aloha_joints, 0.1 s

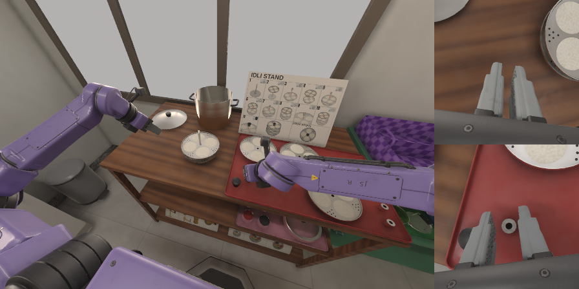R joints 115 33 73 125 53 74 53, 453 -6 838, 49 24 -84, 43 -90 0, 30. L joints 143 92 56 115 67 92 -24, 493 395 912, 49 -18 -85, -35 -93 0, 14. Torso joints 567. Base. Head 17 45. Camera 128 24 1285, 68 21 -71, 29 -96 0
[2.500, 1.612, 0.975, 2.008, 1.176, 1.597, -0.414, 0.14, 2.014, 0.578, 1.277, 2.190, 0.925, 1.296, 0.918, 0.32, 0.567, 0.000, 0.000, 0.000, 0.296, 0.785]

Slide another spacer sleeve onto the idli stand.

[2.500, 1.613, 0.976, 2.008, 1.176, 1.598, -0.415, 0.14, 1.984, 0.568, 1.249, 2.195, 0.873, 1.276, 0.956, 0.32, 0.567, 0.000, 0.000, 0.000, 0.296, 0.785]
